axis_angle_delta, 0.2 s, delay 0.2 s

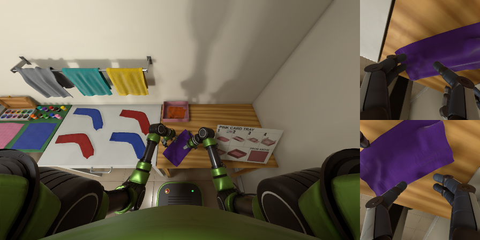R 421 -80 89, 17 6 -98, 43 -90 2, 53, tips 0 -36 145, 12 35 147, -12 35 147. L 445 69 91, -11 -2 -99, 43 -90 -3, 53, tips 0 36 145, 12 -35 147, -12 -35 147. Base. Head 0 57. Camera 102 0 950, 54 0 -84, 0 -100 0

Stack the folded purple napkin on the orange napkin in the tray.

right position: -0.2 1.8 -0.5; rotation: 0.09 0.00 1.00 12.1; gripper: 5.7; thumb: 0.0 -0.1 0.0; index: 0.0 0.2 0.0; middle: 0.0 0.2 0.0
left position: 3.2 -0.9 -0.6; rotation: -0.12 0.02 0.99 12.1; gripper: 5.7; thumb: 0.0 0.2 0.0; index: 0.0 -0.2 0.0; middle: 0.0 -0.2 0.0
base: 0.0 0.0 0.0
